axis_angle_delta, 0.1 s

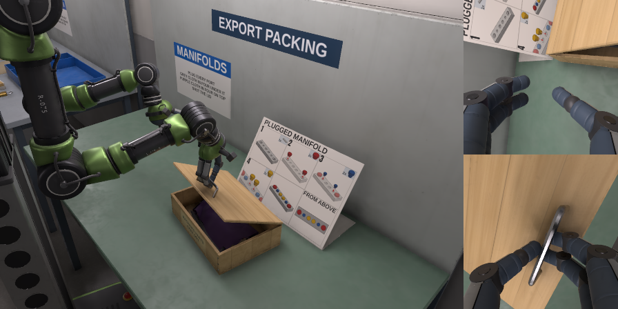R 438 -192 219, -8 -1 -100, -86 -50 8, 1, tips 0 -8 144, 12 14 146, -12 7 145. L 454 60 253, 65 -27 -71, -76 -21 -61, 26, tips 0 22 146, 12 -21 146, -12 -22 146. Base. Camera 102 -1004 871, 38 75 -54, 90 -45 1

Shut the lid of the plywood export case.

right position: -2.9 -0.4 -4.6; rotation: -0.19 -0.98 -0.07 0.6; gripper: 0.0; thumb: 0.0 0.0 0.0; index: 0.0 -0.3 -0.1; middle: 0.0 -0.1 0.0
left position: 0.0 0.0 0.0; gripper: 2.6; thumb: 0.0 0.0 0.0; index: 0.0 -0.1 0.1; middle: 0.0 0.0 0.0
base: 0.0 0.0 0.0
